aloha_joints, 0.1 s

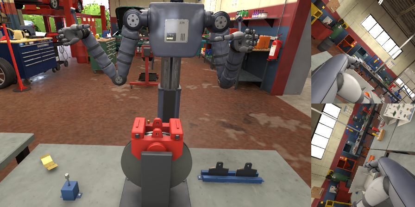R joints 0 14 82 136 86 -89 76, 315 -447 540, 76 64 13, 65 -72 -24, 96, tips 15 -12 123, 21 106 124, 4 106 125, -13 107 122, -28 104 102. L joints 1 16 2 141 31 -41 77, 481 150 536, 53 -85 3, -82 -53 -22, 96, tips 15 12 123, 21 -106 124, 4 -106 125, -13 -107 122, -28 -104 102. Torso joints 842. Base. Camera 1137 -110 568, -92 1 -40, 0 100 2
[0.014, 0.280, 0.032, 2.463, 0.539, -0.716, 1.350, 1.00, 0.015, 0.012, 0.123, 0.021, -0.106, 0.124, 0.004, -0.106, 0.125, -0.013, -0.107, 0.122, -0.028, -0.104, 0.102, 0.006, 0.240, 1.426, 2.378, 1.504, -1.551, 1.324, 1.00, 0.015, -0.012, 0.123, 0.021, 0.106, 0.124, 0.004, 0.106, 0.125, -0.013, 0.107, 0.122, -0.028, 0.104, 0.102, 0.842, 0.000, 0.000, 0.000]

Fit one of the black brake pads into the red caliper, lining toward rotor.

[0.003, 0.281, 0.039, 2.481, 0.541, -0.718, 1.353, 1.00, 0.015, 0.012, 0.123, 0.021, -0.106, 0.124, 0.004, -0.106, 0.125, -0.013, -0.107, 0.122, -0.028, -0.104, 0.102, 0.000, 0.241, 1.450, 2.381, 1.526, -1.558, 1.327, 1.00, 0.015, -0.012, 0.123, 0.021, 0.106, 0.124, 0.004, 0.106, 0.125, -0.013, 0.107, 0.122, -0.028, 0.104, 0.102, 0.842, 0.027, -0.001, -0.045]
